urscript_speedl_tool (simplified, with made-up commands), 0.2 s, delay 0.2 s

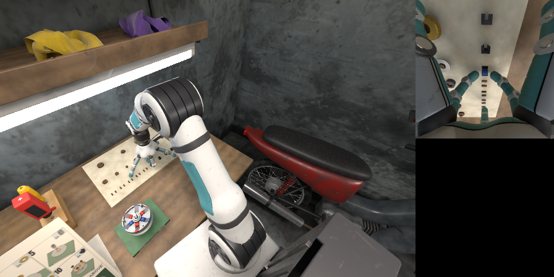R -287 699 516, 0 100 0, -6 0 -100, 155, tips 0 -119 127, 111 -37 129, 11 16 146, -69 95 129, -19 -7 147. Base. Camera 731, 0 71 70, 100 0 0

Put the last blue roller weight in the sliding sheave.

speedl(in_tool([0.000, 0.000, 0.000, 0.00, 0.00, 0.00]), a=5)
rq_move(8)
set_thumb([0.000, 0.000, 0.000])
set_index([0.000, 0.000, 0.000])
set_middle([-0.010, -0.021, 0.000])
set_ring([0.000, 0.000, 0.000])
set_little([0.019, 0.010, 0.000])
set_base([0.000, 0.000, 0.00])
